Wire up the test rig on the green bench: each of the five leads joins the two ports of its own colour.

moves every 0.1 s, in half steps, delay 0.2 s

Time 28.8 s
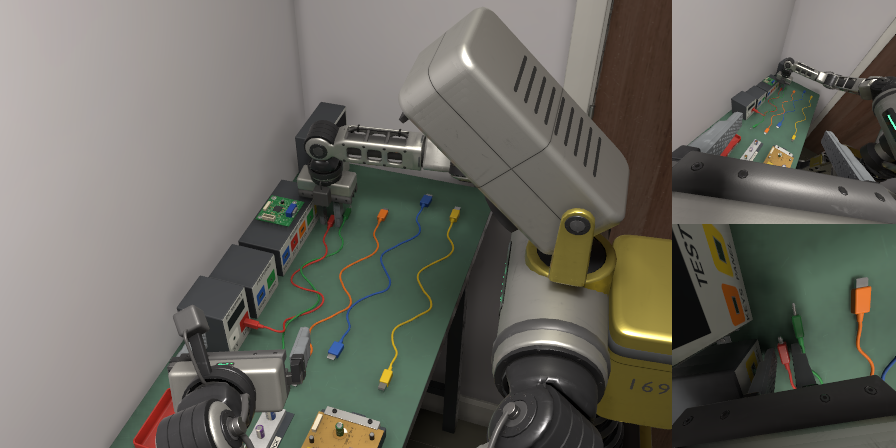C541 R483768555502600505595500468021e551712531 L466670395510543590599492493110e493702312

hold
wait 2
R499478497500492500500
R498458495500482500500
R495454490500472500500
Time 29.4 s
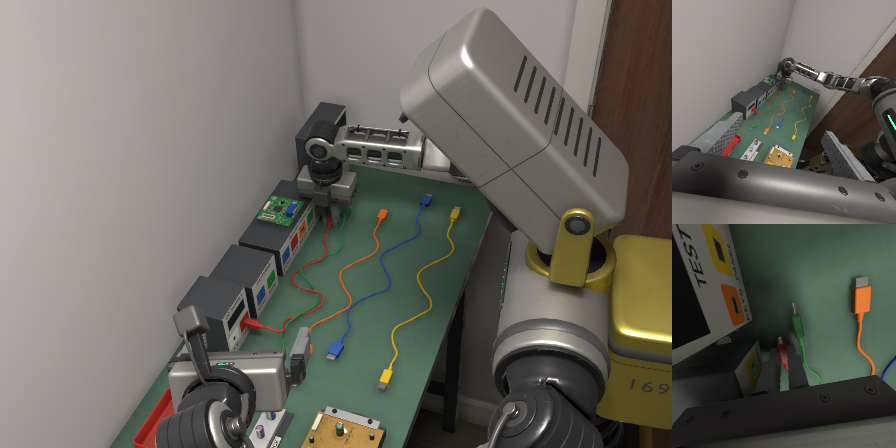C541 R483768555502600505595500469011e551712531 L466670395510543590599492493110e493702312

R495462485500466500500e502482511
R493466484500464500500e503482510
R494468483500464500500
R493474478498464499500
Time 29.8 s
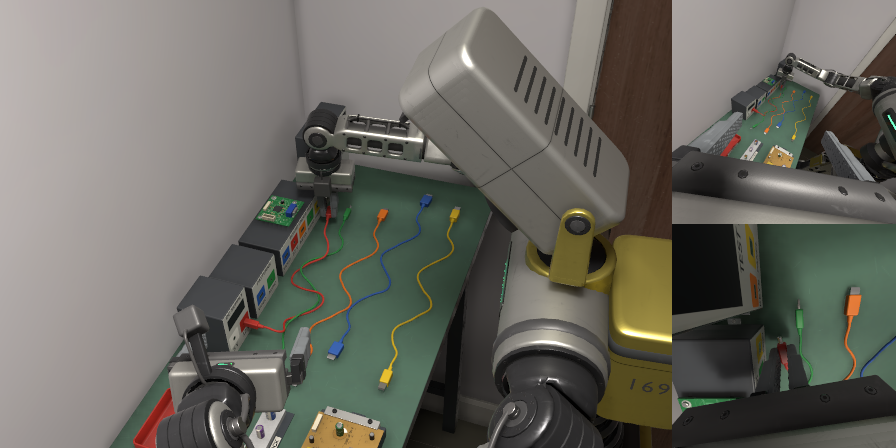C541 R482758553500600506599500490011e552708533 L466670395510543590599492493110e493702312

R494480476498464499500
R494488470500464500500
R496494466500464500500
R497498464500464500500
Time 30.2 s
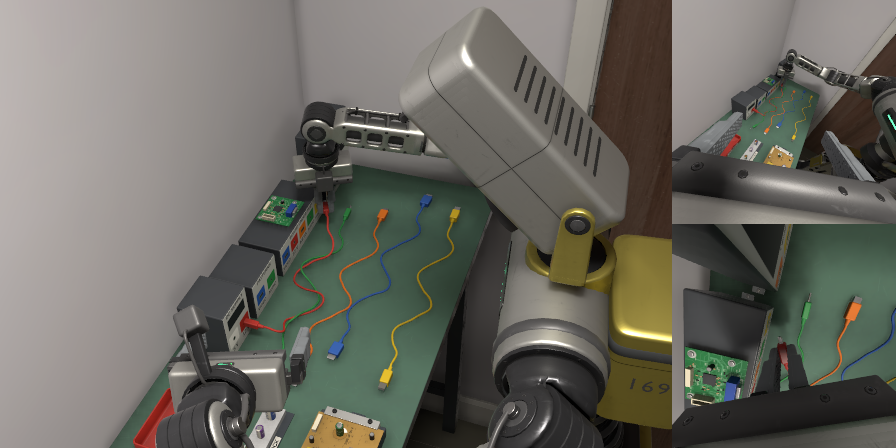C541 R480753548499600505598500517011e552707534 L466670395510543590599492493110e493701312

R495498464500464500500
R495498462500464500500
R495498462500464500500
R497500463500464500500
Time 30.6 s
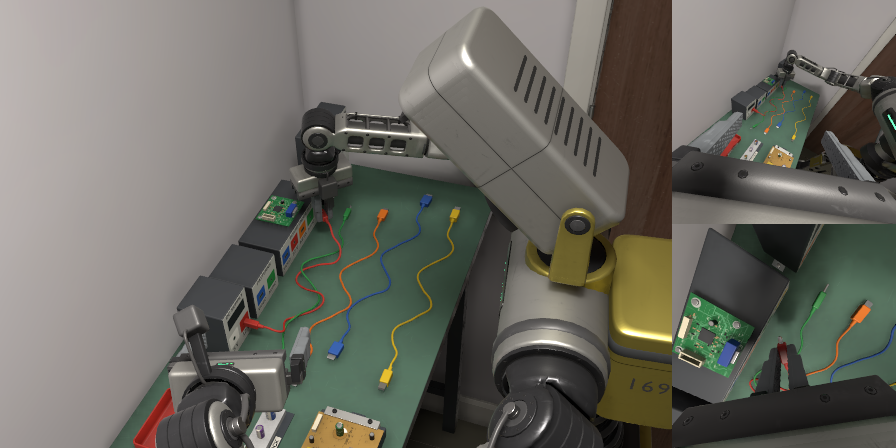C541 R479752540497600505590500543011e553707534 L466670395510543590599492493110e493701312

R495500462500464500500
R495498464500466500500
R494498466500464500500
R494506472500464500500
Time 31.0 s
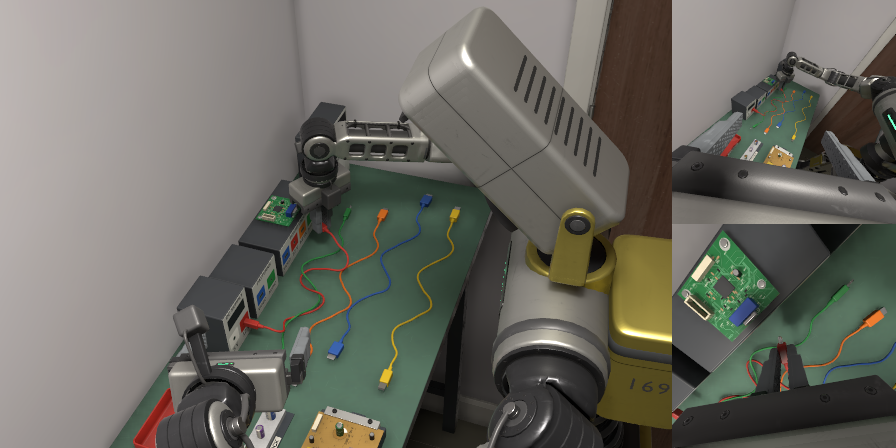C541 R478752532496600505575500566011e552708534 L466670395510543590599492493110e493701312

R490514481499464502500
R485522494499464502500
R483528504500466500500
R480526507500474500500
